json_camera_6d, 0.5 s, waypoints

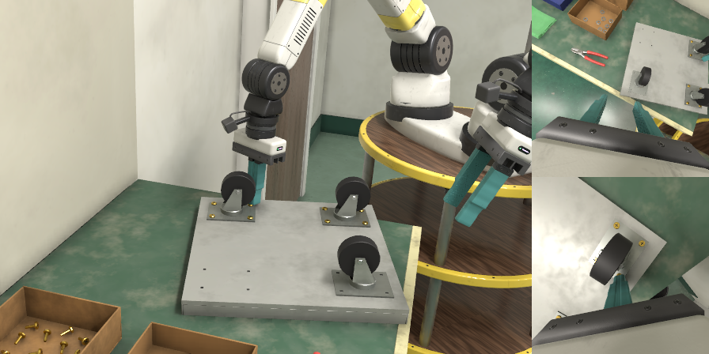R -26 45 1412, -10 93 36, -74 -31 60, 0. L 299 46 1007, -46 82 35, -2 -40 92, 56. Camera 655, 6 -92 -40
{"right": {"position": [-0.026, 0.045, 1.412], "rotation": [-0.669, 0.203, -0.715, -0.737, -0.308, 0.602], "gripper": 0.000}, "left": {"position": [0.299, 0.046, 1.007], "rotation": [-0.887, -0.417, -0.198, -0.016, -0.400, 0.916], "gripper": 0.056}}

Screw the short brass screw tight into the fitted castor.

{"right": {"position": [-0.030, 0.043, 1.413], "rotation": [-0.219, 0.326, -0.919, -0.973, -0.142, 0.181], "gripper": 0.000}, "left": {"position": [0.298, 0.046, 1.007], "rotation": [-0.887, -0.417, -0.198, -0.016, -0.400, 0.916], "gripper": 0.056}}
